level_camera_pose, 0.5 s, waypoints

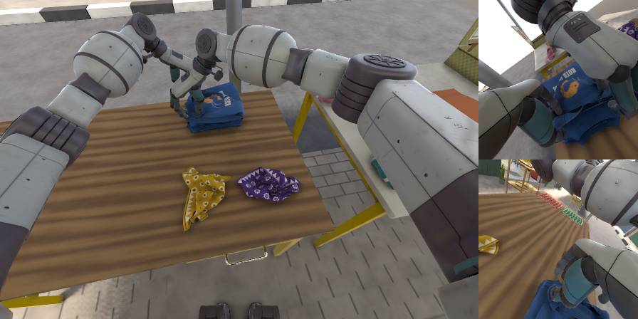R -188 503 561, 0 100 -1, -98 0 -21, 28, tips 21 34 153, 30 82 154, 6 83 154. L -214 500 699, -1 100 0, -98 0 -20, 31, tips 21 -33 154, 30 -86 155, 6 -82 155. Base. Head 0 56. Camera 1405, 0 83 56, 100 0 0
R453626390500600499402500479028t500500500i500500500m500500500 L447625425499600500402500480031t500500500i500500500m500500500 B500500500 E500500

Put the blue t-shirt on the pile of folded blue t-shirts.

R453622390500600499402500479030t500498500i500501500m500501500 L447621425499600500402499480032t500501500i500501500m500499500
